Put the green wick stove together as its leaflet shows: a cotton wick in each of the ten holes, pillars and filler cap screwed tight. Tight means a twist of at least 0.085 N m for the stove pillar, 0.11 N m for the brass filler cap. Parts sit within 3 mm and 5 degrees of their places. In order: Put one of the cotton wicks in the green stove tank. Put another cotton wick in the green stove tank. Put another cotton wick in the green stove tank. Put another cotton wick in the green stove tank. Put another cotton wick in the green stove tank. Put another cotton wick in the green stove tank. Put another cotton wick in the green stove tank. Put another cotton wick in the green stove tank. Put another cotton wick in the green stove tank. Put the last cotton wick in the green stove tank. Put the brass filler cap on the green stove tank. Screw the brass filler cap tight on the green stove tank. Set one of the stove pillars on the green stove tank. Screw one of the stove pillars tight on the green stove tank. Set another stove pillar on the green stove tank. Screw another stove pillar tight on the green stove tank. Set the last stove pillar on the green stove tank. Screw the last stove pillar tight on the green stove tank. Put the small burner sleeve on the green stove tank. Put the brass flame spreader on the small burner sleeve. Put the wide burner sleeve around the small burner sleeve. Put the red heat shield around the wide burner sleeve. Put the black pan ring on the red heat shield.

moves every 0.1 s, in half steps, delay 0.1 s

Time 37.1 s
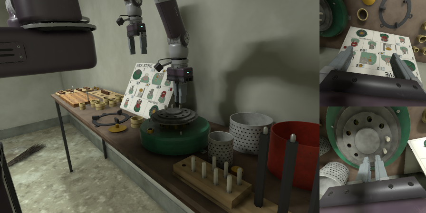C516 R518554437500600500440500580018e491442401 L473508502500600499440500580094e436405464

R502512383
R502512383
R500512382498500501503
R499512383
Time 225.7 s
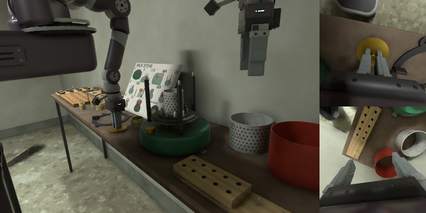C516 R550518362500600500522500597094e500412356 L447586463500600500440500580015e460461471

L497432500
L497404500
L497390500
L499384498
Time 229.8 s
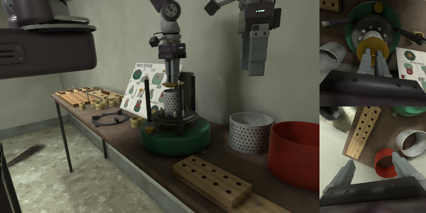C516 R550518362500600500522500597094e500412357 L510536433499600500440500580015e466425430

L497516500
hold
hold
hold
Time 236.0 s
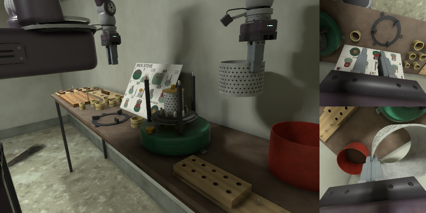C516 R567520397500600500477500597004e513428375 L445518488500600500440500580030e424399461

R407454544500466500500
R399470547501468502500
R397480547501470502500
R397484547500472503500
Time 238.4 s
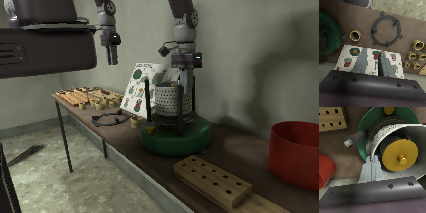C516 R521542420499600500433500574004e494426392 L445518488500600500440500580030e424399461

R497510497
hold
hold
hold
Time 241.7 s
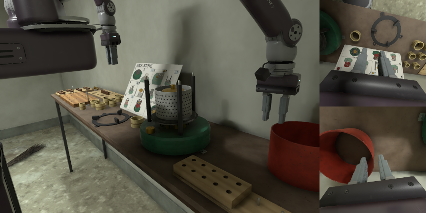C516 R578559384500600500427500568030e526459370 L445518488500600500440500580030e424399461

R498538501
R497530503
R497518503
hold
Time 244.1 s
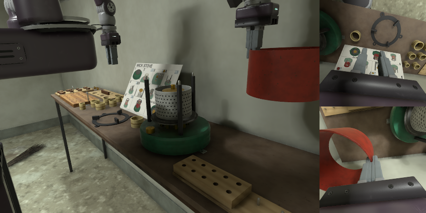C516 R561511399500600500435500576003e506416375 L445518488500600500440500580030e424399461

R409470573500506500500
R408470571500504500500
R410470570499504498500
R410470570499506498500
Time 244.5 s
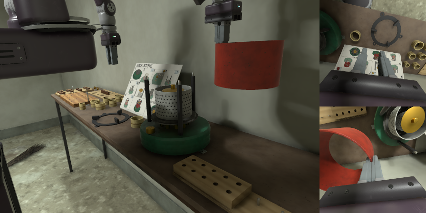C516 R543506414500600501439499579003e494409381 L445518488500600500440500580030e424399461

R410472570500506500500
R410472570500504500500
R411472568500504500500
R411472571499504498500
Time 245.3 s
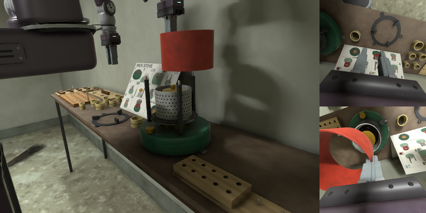C516 R509497442500600500445500584004e477405390 L445518488500600500440500580030e424399461

R457550532
R483548511
R496528498
hold
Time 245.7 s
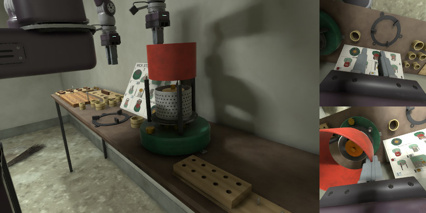C516 R499506450499600501447499585004e475410397 L445518488500600500440500580030e424399461

hold
hold
R500496497
hold
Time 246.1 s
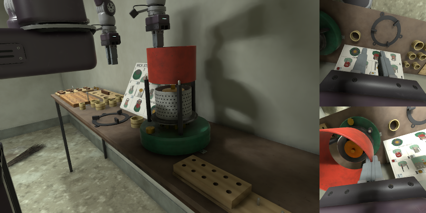C516 R499507450500600501447499585004e475410398 L445518488500600500440500580030e424399461

R502498496
R502496496497502497500
R501496494
hold
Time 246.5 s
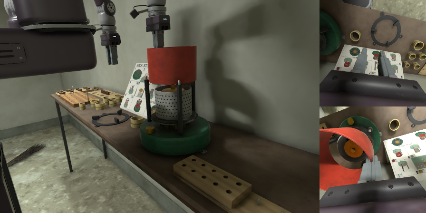C516 R500508450500600500447500585004e475410398 L445518488500600500440500580030e424399461

hold
hold
R500518497497500500500
R500542497
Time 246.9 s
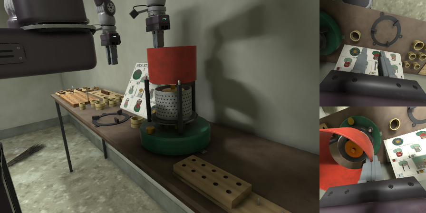C516 R500508450500600500447500585004e475410398 L445518488500600500440500580030e424399461

R500566497
R500580497
R499590496
R499586496
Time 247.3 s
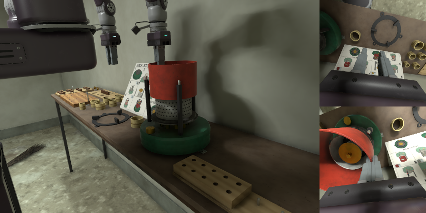C516 R500526450500600500447500585004e478420405 L445518488500600500440500580030e424399461

R498576494
R498562494
R498542494
R499524496
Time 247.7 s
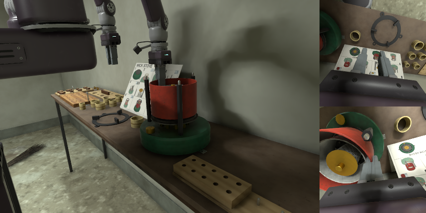C516 R500540450500600500447500585004e480428409 L445518488500600500440500580030e424399461

R500510497
hold
hold
hold
hold
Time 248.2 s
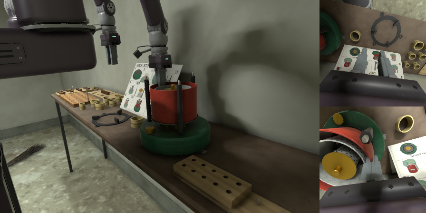C516 R500542450500600500447500585004e481431410 L445518488500600500440500580030e424399461

R497500497500500500510
R497494497500500500506 L497502497500502500500
R497470497 L487520503500506500500
R501442494 L473544508500512500500
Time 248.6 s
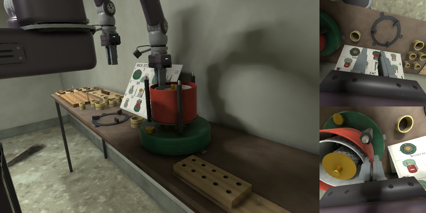C516 R500541450500600500447500585009e481431410 L444518488500600500441500580030e424399461

R510426477 L460568514500520500500
R519428454 L450584517501526502500
R534448427 L444594519503528500500
R541472408498500501500 L445596521503528500500
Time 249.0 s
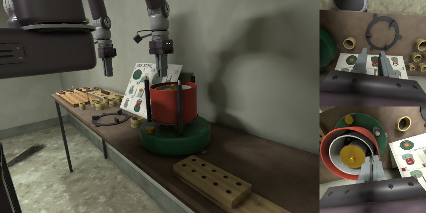C516 R503526442500600501447500585009e480418400 L435536492500600499455501590030e426412476

R546486397 L445596521503528500500
R544488395 L445594521503528500500
R546488397 L445594521502528499500
R546488397 L446590523502526499500
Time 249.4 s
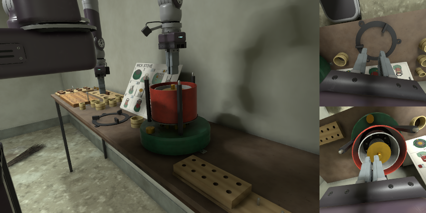C516 R512524423500600501447499585009e484413391 L425555496500600499472501596030e423425487

R544490395 L448586521503526500500
R544490395 L452580520503524500500
R547490396 L464560513501518502500
R547490396 L478536508501512502500
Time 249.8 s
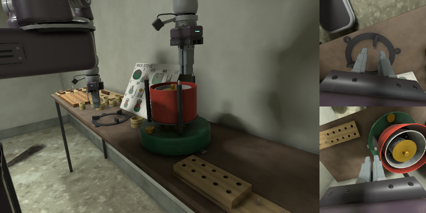C516 R521522403500600501447499585009e488409379 L414573500501600499489501599030e414444496

R547490396 L491516505
R546488397
R546488397
R544490398
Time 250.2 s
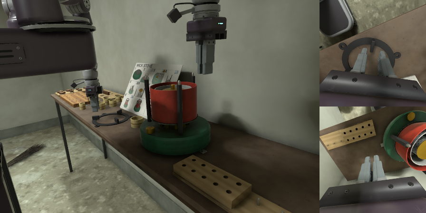C516 R531520382500600501447499585009e492407368 L413576501500600500493500600030e412449497

R542490405
R536492417500500500500
R525494442
R515496465 L499498498
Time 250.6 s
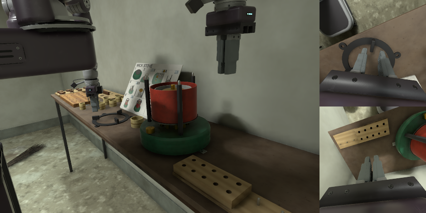C516 R539518363499600501447499585009e496407357 L413576501500600500493500600030e412449497

R506498482
hold
hold
R499498498
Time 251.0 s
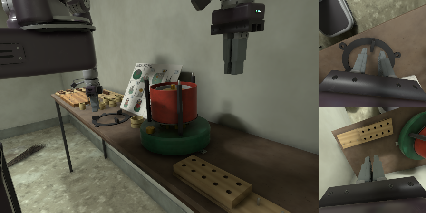C516 R540518361500600501447499585009e497407356 L413576501500600500493500600030e412449497

hold
hold
L500498497
R497498500
hold
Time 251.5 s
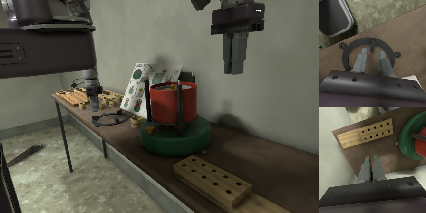C516 R540518361500600500447500585009e496407356 L413576501500600500493500600030e412449497

hold
hold
L495524497
L492548493
L493556495
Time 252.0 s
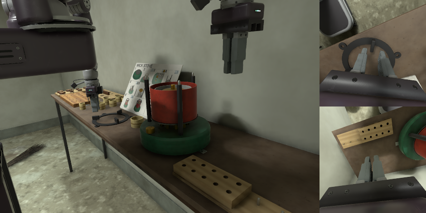C516 R540518361500600500447500585009e496407356 L412578501500600500493500600030e412451497

L496548498
L499528498
hold
hold
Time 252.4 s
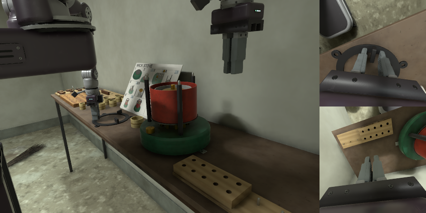C516 R540518362500600500447500585009e496407356 L412588501500600500493500600030e412461499

L499498498
hold
L499498498500500500470
L499498498
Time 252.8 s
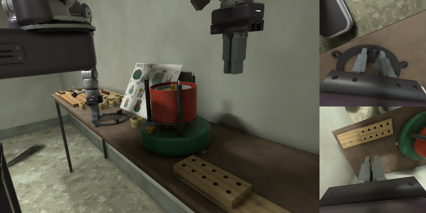C516 R540518361500600500447500585009e496407356 L412588500500600500493500600030e412461499

hold
hold
L499482498
L499452498500498500500
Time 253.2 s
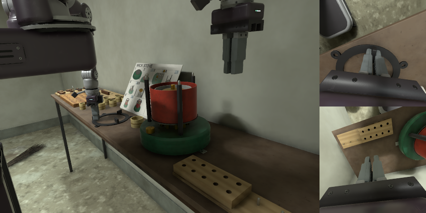C516 R540518361500600500447500585009e496407356 L412588500500600500493500600010e412460498

L500420500502496499500
L499396498502492499500
L499386498500490497500
L499384498499490498500
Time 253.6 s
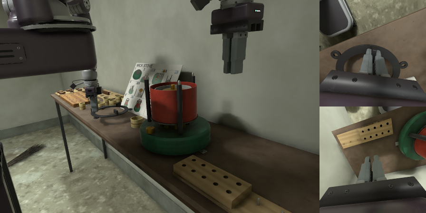C516 R540518362500600500447500585009e496406356 L412574501499600501490499599010e412447496

L499386498499490498500e488398453
L499386498500490500500e488402443
L502386496500488500500
L505386493499488498500
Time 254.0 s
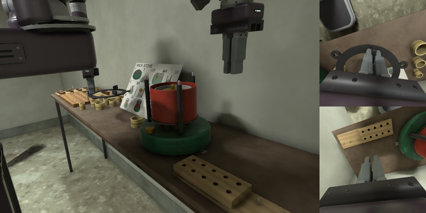C516 R540518362500600500447500585009e496406356 L411548500500600501482499598010e409419484

L516390485499488498500
L532400469499488498500
L549420453499486498500
L565444437499488498500
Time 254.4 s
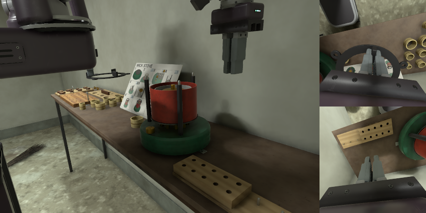C516 R540518362500600500447500585009e496406356 L415528497499600500474499597010e409406472

L575464427499488498500
L580480421500490497500
L580488421499490496500
L578490422499490496500
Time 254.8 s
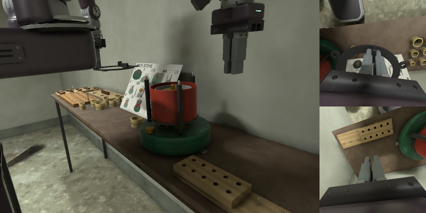C516 R540518361500600500447500585009e496406356 L432520481498600501464498593010e418399456

L580490421499490496500
L581492422499492496500
L581492422498490494500
L583490421496490495500
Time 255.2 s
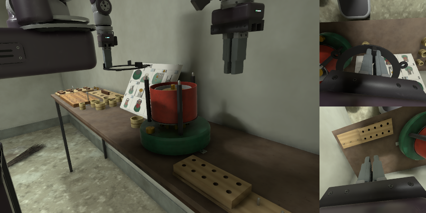C516 R540518361500600500447500585009e496406356 L448519465498600501458498591010e427399446

L580490421497490497500
L581490422499490496500
L583490421499490496500
L583490421499490496500
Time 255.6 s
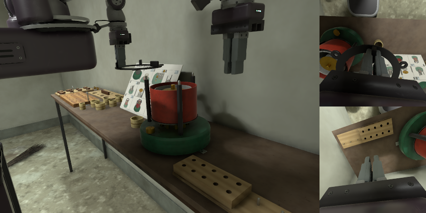C516 R540518361500600500447500585009e496406356 L463518451498600501452498587010e433399439

L581490422499490496500
L580490423499490496500
L581490422499490496500
L581490422499492496500
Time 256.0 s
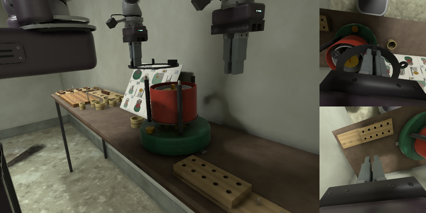C516 R540518361500600500447500585009e496406356 L480517435498600500445499583010e441403431

L568500435501492494500
L546516458
L524518478
L508508494
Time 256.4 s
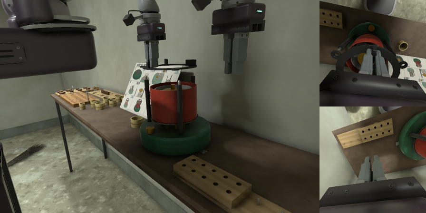C516 R540518361500600500447499585009e496406356 L494518422498600500440499580010e449408424

L500498500500498497500
L498496501
hold
L498506501502500496500
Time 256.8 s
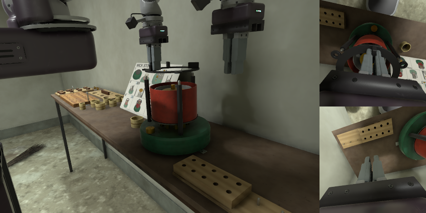C516 R540518361500600500447499585009e496406356 L495520421499600499440500580010e450409423

L500522503503498495500
L498530504505496496500
L498526501
L497520500
